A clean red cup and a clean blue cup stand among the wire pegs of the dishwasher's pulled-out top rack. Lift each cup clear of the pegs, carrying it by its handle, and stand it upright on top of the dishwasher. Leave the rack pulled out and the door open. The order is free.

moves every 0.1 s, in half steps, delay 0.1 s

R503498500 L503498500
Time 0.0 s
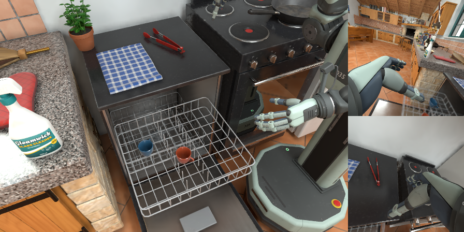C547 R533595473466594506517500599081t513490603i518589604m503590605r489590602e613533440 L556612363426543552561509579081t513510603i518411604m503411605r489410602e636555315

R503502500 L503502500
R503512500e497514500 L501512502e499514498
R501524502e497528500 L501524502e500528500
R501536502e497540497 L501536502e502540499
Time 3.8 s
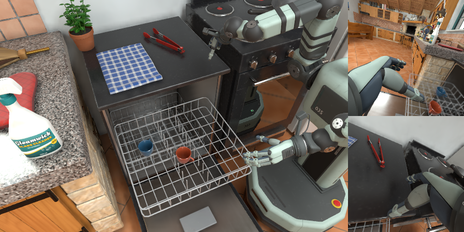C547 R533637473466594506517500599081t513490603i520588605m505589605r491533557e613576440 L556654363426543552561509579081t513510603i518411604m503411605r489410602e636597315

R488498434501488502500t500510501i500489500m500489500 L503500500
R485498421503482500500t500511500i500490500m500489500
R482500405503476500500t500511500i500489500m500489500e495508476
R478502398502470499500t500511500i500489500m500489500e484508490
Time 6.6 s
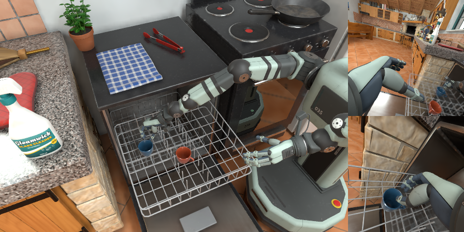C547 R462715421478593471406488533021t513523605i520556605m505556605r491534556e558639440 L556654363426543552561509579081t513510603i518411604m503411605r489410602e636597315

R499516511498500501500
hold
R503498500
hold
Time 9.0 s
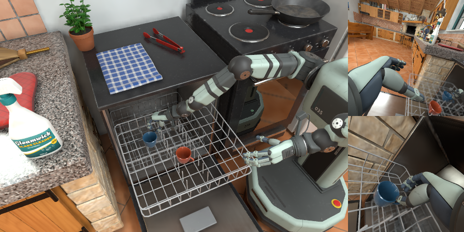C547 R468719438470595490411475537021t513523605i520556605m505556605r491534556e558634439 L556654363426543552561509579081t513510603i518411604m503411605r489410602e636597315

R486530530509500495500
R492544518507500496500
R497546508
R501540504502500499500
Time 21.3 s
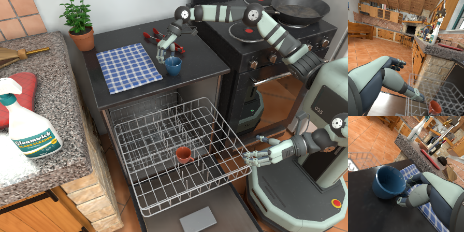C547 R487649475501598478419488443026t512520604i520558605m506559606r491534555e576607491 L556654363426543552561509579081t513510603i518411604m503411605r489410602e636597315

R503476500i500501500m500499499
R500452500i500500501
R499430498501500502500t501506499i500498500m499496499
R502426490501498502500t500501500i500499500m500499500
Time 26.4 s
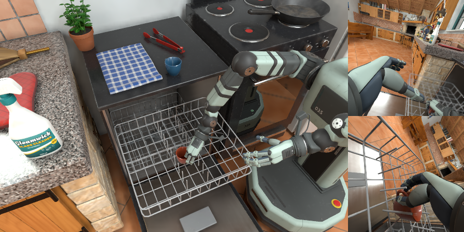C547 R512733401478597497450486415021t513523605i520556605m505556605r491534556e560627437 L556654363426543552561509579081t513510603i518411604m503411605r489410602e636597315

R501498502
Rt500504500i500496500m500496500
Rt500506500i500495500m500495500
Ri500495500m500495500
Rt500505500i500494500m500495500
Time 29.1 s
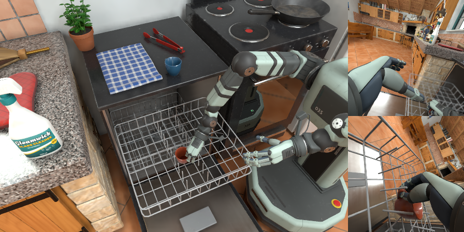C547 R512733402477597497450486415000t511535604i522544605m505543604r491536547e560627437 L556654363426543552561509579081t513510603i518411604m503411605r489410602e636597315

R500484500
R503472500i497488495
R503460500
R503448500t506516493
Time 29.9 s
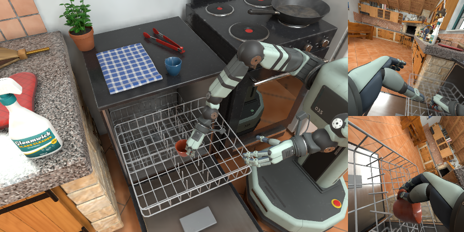C547 R512719401478597497450486415000t510535604i517546606m503542604r491536547e565615438 L556654363426543552561509579081t513510603i518411604m503411605r489410602e636597315

R503448500
R502462499m500491495
Rt506522490m497492496
R501494502
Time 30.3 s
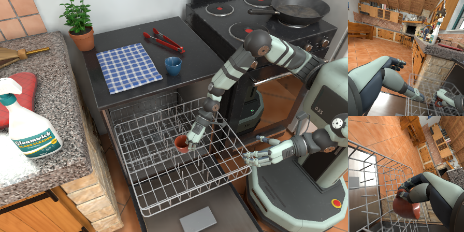C547 R512708401478597497450486415000t512535604i522544605m507542604r491536547e569607439 L556654363426543552561509579081t513510603i518411604m503411605r489410602e636597315

R501498502
Rt509523489i494485493m501491495
R503486503
R506468510
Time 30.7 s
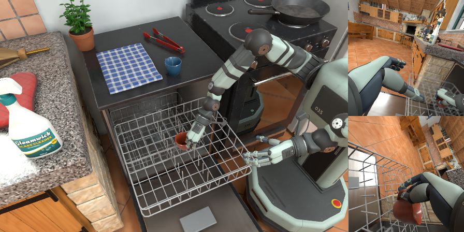C547 R512708402478597497450486415000t509535604i522544605m502541604r491536547e569606439 L556654363426543552561509579081t513510603i518411604m503411605r489410602e636597315

R509450519
R510436523501502502500
R511422528500502503500t510523489i495483492
R512408532500502503500
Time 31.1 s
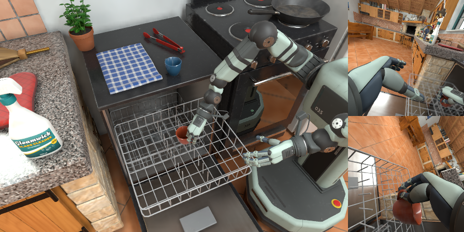C547 R513697405477597497449486415000t509535604i521545606m503541604r491536547e576597443 L556654363426543552561509579081t513510603i518411604m503411605r489410602e636597315

R513402536501502504500
R516400537500502506500
R516398537
R516396537500502503500
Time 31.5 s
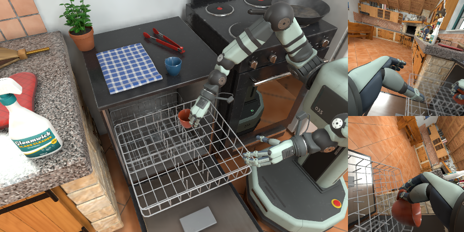C547 R515679412474597497449484416000t510535604i518546606m503541604r491536547e585587448 L556654363426543552561509579081t513510603i518411604m503411605r489410602e636597315

R514398538501504504500
R516398539501504504500
R515400542501502504500
R516404547498502504500t510523489e558478518
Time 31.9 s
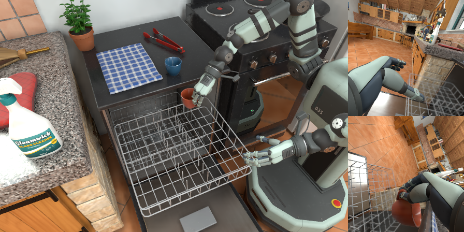C547 R518658420472596497447482417000t510535604i518546606m503541604r491536547e600578454 L556654363426543552561509579081t513510603i518411604m503411605r489410602e636597315

R516408555498502504500e548484479
R518414564501502504500e535492454
R520426572501502504500e520496465
R521440585501502504500e508498491
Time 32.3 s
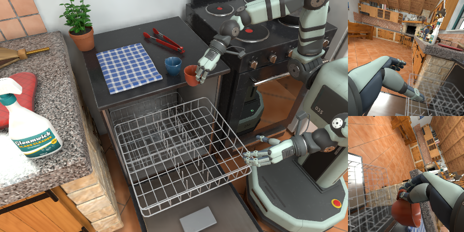C547 R521638432468595497447480418000t510535604i518546606m503540604r491536547e611574452 L556654363426543552561509579081t513510603i518411604m503411605r489410602e636597315

R518462595498502504500e495502507
R517486599498502504500e479506513
R516506595500502503500e473506521
R515516588501502504500e479504534
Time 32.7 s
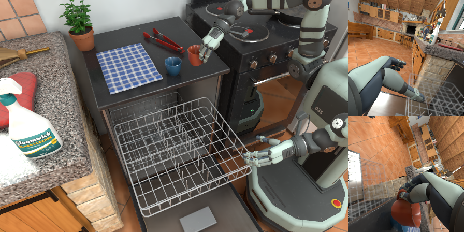C547 R525630451465594497446478419000t510535604i518546606m503540604r491536547e611574453 L556654363426543552561509579081t513510603i518411604m503411605r489410602e636597315

R513526573
R513536558501502502500t510522490
R508544540
R505546524
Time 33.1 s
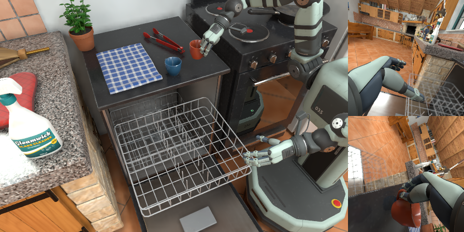C547 R527637468463593498445477420000t510535604i518546606m503540604r491536547e606576461 L556654363426543552561509579081t513510603i518411604m503411605r489410602e636597315

R503540513
R503532503
R504522499
hold
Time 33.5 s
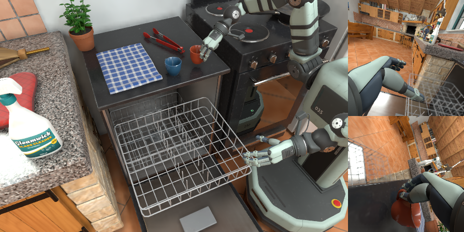C547 R527645470464593498445477420000t510535604i518546606m503540604r491536547e603577463 L556654363426543552561509579081t513510603i518411604m503411605r489410602e636597315

R503500500
hold
R502498499
hold
hold
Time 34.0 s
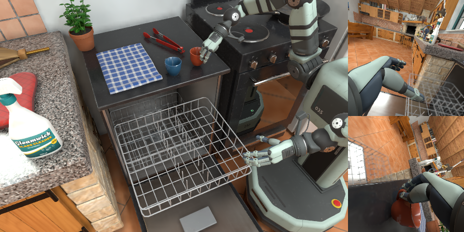C547 R527646470464593498445477420000t510535604i518546606m503540604r491536547e603577463 L556654363426543552561509579081t513510603i518411604m503411605r489410602e636597315

R505496496
hold
hold
hold
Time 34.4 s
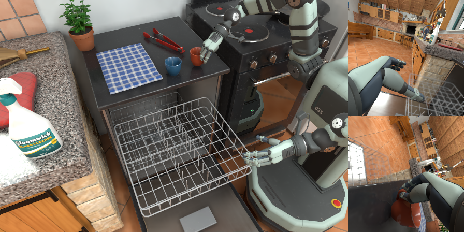C547 R528646470464593498445477420000t510535604i518546606m503540604r491536547e603577462 L556654363426543552561509579081t513510603i518411604m503411605r489410602e636597315

R502498499
R502502499i497481490
R502506499
R503508500
R503508500
R503508500t511523490i494481490
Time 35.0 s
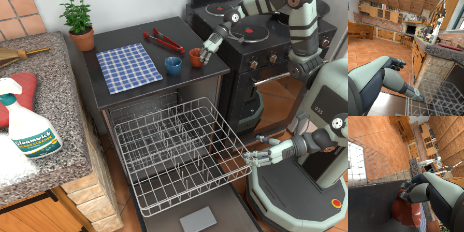C547 R528647470464593498445477420000t510534604i521545605m503540604r491536547e602577462 L556654363426543552561509579081t513510603i518411604m503411605r489410602e636597315

R502508499
R502508499
R503508500
R503496500
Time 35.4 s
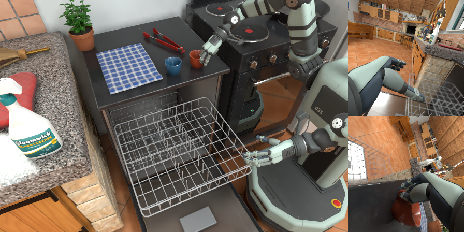C547 R527649470463593498445477419000t510534604i521545605m503540604r491536547e601578463 L556654363426543552561509579081t513510603i518411604m503411605r489410602e636597315

Rt512523489m501492495
hold
hold
hold
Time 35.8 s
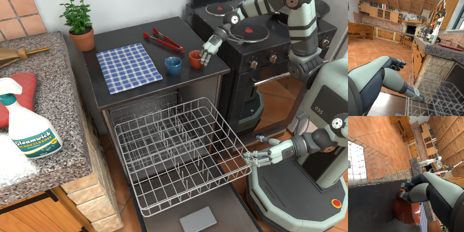C547 R527649470464593498445477420000t513534604i521545606m507540604r491536547e601578463 L556654363426543552561509579081t513510603i518411604m503411605r489410602e636597315

hold
R503500500t507516493i495486493m498495496
Rt502505498i498496498m499498499
Rt500499500i499501500m501500500
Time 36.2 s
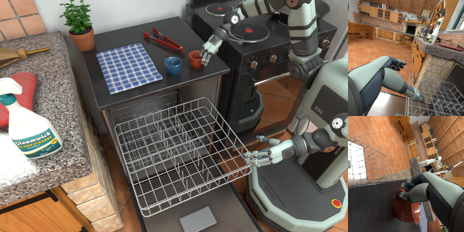C547 R528649470463593498445477419000t513534604i522545606m506541604r491536547e601578463 L556654363426543552561509579081t513510603i518411604m503411605r489410602e636597315

R502500499i498501500m501500500
Rt501499500i499501500m500501500
Rt501499500i500501500
Rt501496500i500503500m500503499
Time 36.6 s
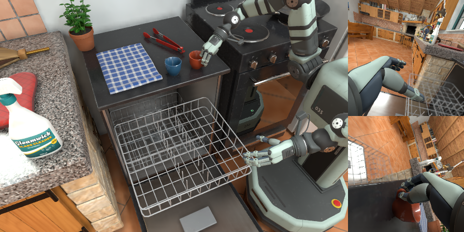C547 R528649470463593498445477420000t512533604i522547606m507542604r491536547e601578463 L556654363426543552561509579081t513510603i518411604m503411605r489410602e636597315

Rt501492500i499507499m501509499r500499503
Rt501487500i499509500m500515500r500499504
R503498500498500501500t501485499i499509500m499514501r500499504
Rt500492500m498508501r500499504
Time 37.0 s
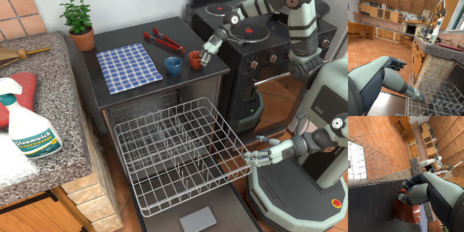C547 R528649470464593498445477420013t513526604i521553605m507550604r492536549e601578463 L556654363426543552561509579081t513510603i518411604m503411605r489410602e636597315

Rt499499500m499503501r500499504
R502494499m499500501r500499504
R505476496
R506454495t500501500
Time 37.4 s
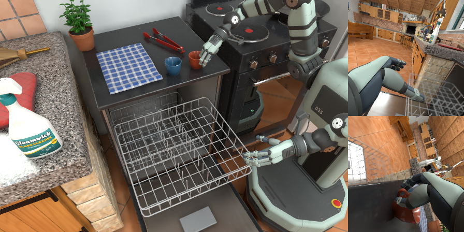C547 R528649470463593498445476420027t513519604i520558606m506559605r492534554e601578463 L556654363426543552561509579081t513510603i518411604m503411605r489410602e636597315

R508436491
R507426483
R503418466
R499420450t500498500i500502500m500502500
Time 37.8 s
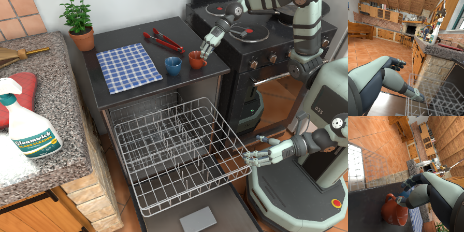C547 R528635467463593498445476420026t512520604i520558606m505558605r492534555e610575460 L556654363426543552561509579081t513510603i518411604m503411605r489410602e636597315

R498432436t500494500i500506500m500506500
R494446429t500491500i500509500m500509500e512498453
R492458430t500489500i500511500m500511500
R494466434t500489500i500511500m500511500
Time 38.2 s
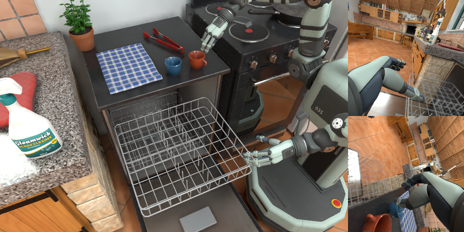C547 R527623456463593498445477420035t512516604i520563606m505563605r492534555e613574453 L556654363426543552561509579081t513510603i518411604m503411605r489410602e636597315

R496470446t500488500i500511500m500511500
R498472454t500488500i500511500m500511500
R497478463t500488500i500511500m500512500
R498484470t500489499i500511499m500512500
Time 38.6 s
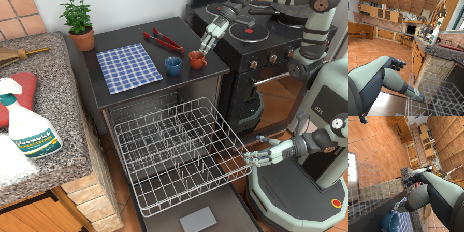C547 R526616443463593498445477420067t512500604i520579606m505579606r492534555e615574446 L556654363426543552561509579081t513510603i518411604m503411605r489410602e636597315

R500490484t501492499i499508499m500509500
hold
R503498500
Rt500499500
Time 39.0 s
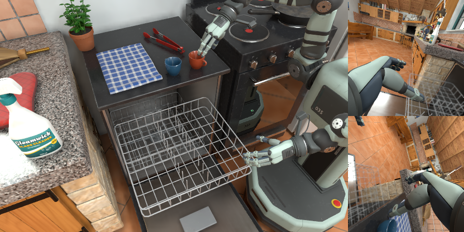C547 R525614440463593498445477420081t513490603i520587605m505589606r492534555e616574445 L556654363426543552561509579081t513510603i518411604m503411605r489410602e636597315

hold
hold
R501500502
R503500503
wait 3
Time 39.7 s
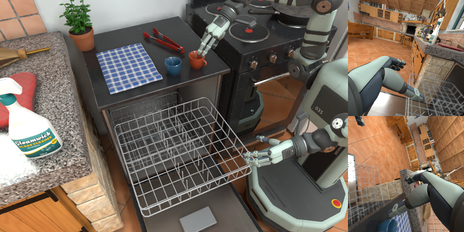C547 R525614440463593498445476420081t513489603i519587605m505589606r492534555e616574445 L556654363426543552561509579081t513510603i518411604m503411605r489410602e636597315

hold
hold
hold
hold
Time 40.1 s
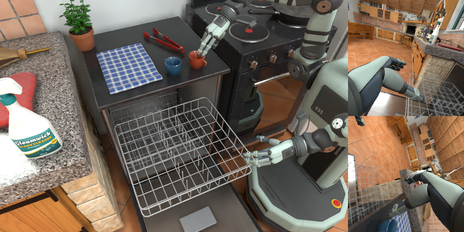C547 R525614440463593498445476420081t513489603i519587605m505589606r492534555e616574445 L556654363426543552561509579081t513510603i518411604m503411605r489410602e636597315

hold
hold
hold
hold
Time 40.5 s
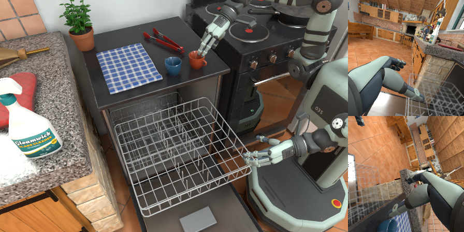C547 R525614440463593498445476420081t513489603i519587605m505589606r492534555e616574445 L556654363426543552561509579081t513510603i518411604m503411605r489410602e636597315

done
